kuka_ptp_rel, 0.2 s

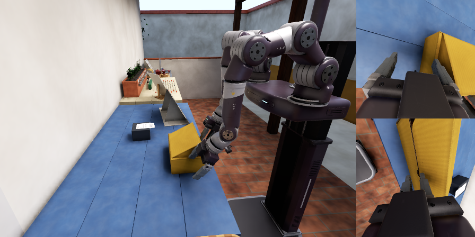R joints -38 48 32 107 31 -35 -82, 397 -12 878, 49 1 -87, 87 0 49, 24. L joints 7 46 44 89 -32 -33 30, 482 178 863, 50 -23 -83, 1 -96 27, 94. Torso joints 822. Base. Camera 608 787 1344, -9 -92 -39, -99 10 -1

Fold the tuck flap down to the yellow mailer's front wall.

R: PTP_REL {A1 -0.29, A2 -5.39, A3 -1.00, A4 4.68, A5 1.67, A6 1.37, A7 -1.79}
